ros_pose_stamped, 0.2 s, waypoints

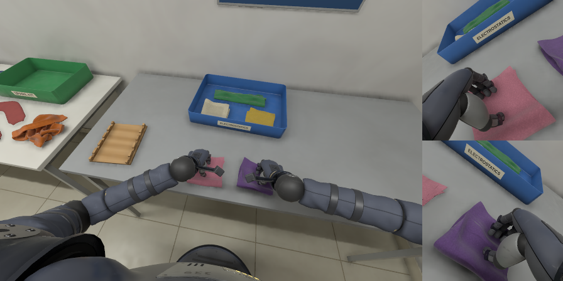R 454 -123 16, 6 12 -99, 100 2 6, 25, tips 16 29 123, 21 68 125, 4 71 124, -12 67 122, -28 69 109. L 457 94 17, 5 -13 -99, -100 2 -6, 41, tips 15 -19 124, 21 -74 126, 4 -74 125, -13 -75 122, -28 -77 109. Base. Head 10 52. Camera 123 13 641, 61 11 -79, 17 -98 0
right_pose: {position: {x: 0.4538, y: -0.1228, z: 0.0155}, orientation: {x: -0.698, y: -0.713, z: -0.063, w: 0.023}}
right_gripper: {position: 0.0251}
right_thumb: {thumb_x: 0.0161, thumb_y: 0.0294, thumb_z: 0.1228}
right_index: {index_x: 0.0210, index_y: 0.0680, index_z: 0.1249}
right_middle: {middle_x: 0.0043, middle_y: 0.0711, middle_z: 0.1245}
right_ring: {ring_x: -0.0122, ring_y: 0.0671, ring_z: 0.1220}
right_little: {little_x: -0.0278, little_y: 0.0688, little_z: 0.1093}
left_pose: {position: {x: 0.4567, y: 0.0938, z: 0.0174}, orientation: {x: 0.699, y: -0.712, z: 0.063, w: 0.025}}
left_gripper: {position: 0.0409}
left_thumb: {thumb_x: 0.0148, thumb_y: -0.0186, thumb_z: 0.1244}
left_index: {index_x: 0.0213, index_y: -0.0744, index_z: 0.1258}
left_middle: {middle_x: 0.0041, middle_y: -0.0744, middle_z: 0.1254}
left_ring: {ring_x: -0.0127, ring_y: -0.0754, ring_z: 0.1217}
left_little: {little_x: -0.0281, little_y: -0.0771, little_z: 0.1095}
base: {forward: 0.0000, left: 0.0000, turn_left: 0.000}
head: {pan: 0.175, tilt: 0.909}

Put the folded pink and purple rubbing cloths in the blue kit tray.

right_pose: {position: {x: 0.4183, y: -0.1226, z: 0.0110}, orientation: {x: -0.708, y: -0.704, z: -0.060, w: 0.024}}
right_gripper: {position: 0.0285}
right_thumb: {thumb_x: 0.0153, thumb_y: 0.0257, thumb_z: 0.1235}
right_index: {index_x: 0.0210, index_y: 0.0685, index_z: 0.1248}
right_middle: {middle_x: 0.0043, middle_y: 0.0694, middle_z: 0.1247}
right_ring: {ring_x: -0.0122, ring_y: 0.0646, ring_z: 0.1220}
right_little: {little_x: -0.0278, little_y: 0.0669, little_z: 0.1093}
left_pose: {position: {x: 0.4202, y: 0.1032, z: 0.0126}, orientation: {x: 0.702, y: -0.709, z: 0.061, w: 0.024}}
left_gripper: {position: 0.0456}
left_thumb: {thumb_x: 0.0134, thumb_y: -0.0132, thumb_z: 0.1253}
left_index: {index_x: 0.0213, index_y: -0.0742, index_z: 0.1258}
left_ring: {ring_x: -0.0128, ring_y: -0.0759, ring_z: 0.1217}
left_little: {little_x: -0.0279, little_y: -0.0777, little_z: 0.1095}
base: {forward: -0.0006, left: 0.0000, turn_left: 0.000}
head: {pan: 0.177, tilt: 0.909}
